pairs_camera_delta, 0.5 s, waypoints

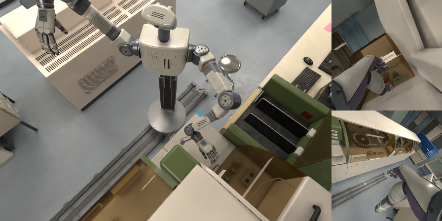R -456 -298 853, 1 41 91, -17 90 -40, 96, tips 15 -12 123, 21 106 124, 4 106 125, -13 107 122, -28 104 102. L 275 312 1252, 36 83 43, -51 -21 83, 47, tips 15 -17 124, 21 -76 125, 4 -81 125, -13 -78 121, -27 -79 109. Base. Camera 2374, -1 -41 -91

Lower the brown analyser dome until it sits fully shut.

R: position x=+1 y=+1 z=-1 | L: position x=-10 y=-25 z=-12 rotation rx=+0.2 ry=+0.0 rz=-0.1 grip=-3 thumb thumb_x=+0 thumb_y=-1 thumb_z=+0 index index_x=+0 index_y=+0 index_z=+0 middle middle_x=+0 middle_y=+4 middle_z=+0 ring ring_x=+0 ring_y=+1 ring_z=+0 little little_x=+0 little_y=+0 little_z=+0 | base forward=+0 left=+0 turn_left=+0.0
